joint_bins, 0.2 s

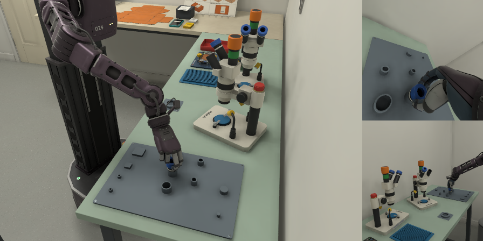R joints 86 31 -120 59 64 -43 76, 659 -261 55, -1 0 -100, 91 -42 -1, 30, tips 13 17 104, 20 60 105, 5 60 105, -8 34 52, -17 33 47. Torso joints 684. Base. Camera 1045 -743 651, -48 65 -59, 81 59 0

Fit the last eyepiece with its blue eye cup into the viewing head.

128 128 128 128 128 128 128 49 128 128 128 128 128 128 128 128 128 128 128 128 127 128 127 128 128 128 128
